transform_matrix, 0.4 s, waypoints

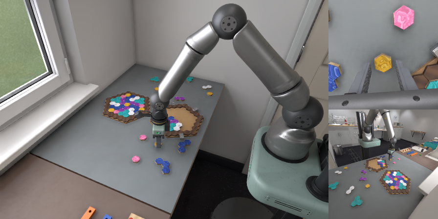R 519 77 26, 0 0 -100, 37 -93 0, 41. Base. Camera 241 708 748, 30 -73 -62, -92 -40 3
matrix: 0.927 0.374 0.003 0.519 0.374 -0.927 -0.001 0.077 0.003 0.002 -1.000 0.026; gripper: 0.041
base: 0.000 0.000 0.000

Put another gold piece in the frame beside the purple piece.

matrix: 0.928 0.373 0.004 0.519 0.373 -0.928 -0.001 0.077 0.003 0.002 -1.000 0.019
